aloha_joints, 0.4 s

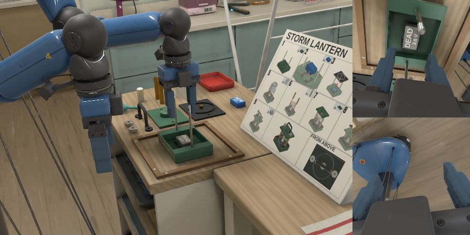R joints 27 -13 128 0 -114 -27, 312 -334 160, 1 0 -100, 0 -100 0, 94. L joints -33 22 77 0 -99 -43, 486 -51 110, 0 0 -100, -97 -24 0, 47. Torso joints 841. Base. Camera 404 -1068 539, 6 91 -40, 99 -10 -8
[-0.582, 0.375, 1.350, -0.003, -1.730, -0.743, 0.50, 0.472, -0.229, 2.233, 0.001, -1.993, -0.475, 1.00, 0.841, 0.000, 0.000, 0.000]

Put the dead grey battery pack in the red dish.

[-0.585, 0.393, 1.112, -0.002, -1.505, -0.739, 0.50, 0.473, -0.228, 2.233, 0.001, -1.993, -0.475, 1.00, 0.841, 0.000, 0.000, 0.000]
